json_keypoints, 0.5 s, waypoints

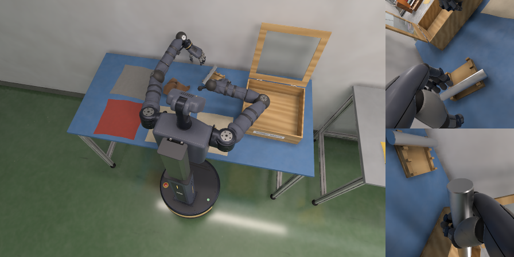R 498 -117 1013, 7 -50 -86, 99 14 0, 0, tips 15 43 122, 24 49 124, 4 49 122, -12 62 120, -27 62 109. L 670 147 1029, 12 -1 -99, 10 100 0, 56, tips 15 -11 125, 21 -82 126, 4 -83 125, -12 -83 122, -28 -85 109. Base. Camera -493 -278 2341, 43 18 -88, 33 -94 -4
{"right": {"points": [489.1, -57.1, 1116.5, 488.2, -118.3, 1012.8, 508.0, -115.4, 1012.8], "thumb": [15.1, 43.4, 122.1], "index": [23.6, 48.6, 123.9], "middle": [4.0, 48.9, 121.9], "ring": [-12.0, 61.5, 119.7], "little": [-26.6, 62.3, 108.6]}, "left": {"points": [654.8, 147.7, 1148.5, 673.2, 184.6, 1029.6, 665.9, 109.0, 1029.2], "thumb": [14.7, -11.4, 124.7], "index": [21.0, -81.7, 125.7], "middle": [4.1, -82.8, 125.2], "ring": [-12.4, -83.0, 121.6], "little": [-27.5, -85.1, 109.4]}, "base": [0.0, 0.0, 0.000]}

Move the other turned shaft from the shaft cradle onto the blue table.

{"right": {"points": [488.8, -56.8, 1118.0, 488.2, -117.9, 1014.2, 508.0, -114.9, 1014.3], "thumb": [18.9, 68.0, 110.7], "index": [19.4, 35.5, 117.4], "middle": [4.6, 47.0, 119.6], "ring": [-11.6, 55.3, 117.7], "little": [-24.8, 57.7, 107.6]}, "left": {"points": [675.5, 76.2, 1092.2, 694.8, 111.0, 972.7, 680.7, 36.2, 972.9], "thumb": [14.7, -11.1, 124.7], "index": [21.0, -81.9, 125.7], "middle": [4.1, -82.1, 124.9], "ring": [-12.5, -82.7, 121.6]}, "base": [0.2, 0.0, 0.000]}
